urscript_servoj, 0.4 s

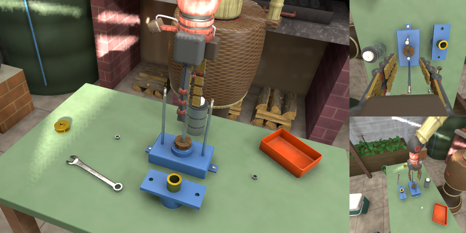R joints -13 17 32 86 0 46 -85, 602 132 174, -2 0 -100, 99 13 -2, 55. Torso joints 258. Camera 1091 317 547, -72 -31 -62, -44 89 6
servoj([-0.2243, 0.3008, 0.5536, 1.4999, 0.0036, 0.7985, -1.4764])
rq_move(149)
set_torso([0.258])

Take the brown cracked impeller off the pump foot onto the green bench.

servoj([-0.2241, 0.3074, 0.5581, 1.4971, 0.0030, 0.7819, -1.4759])
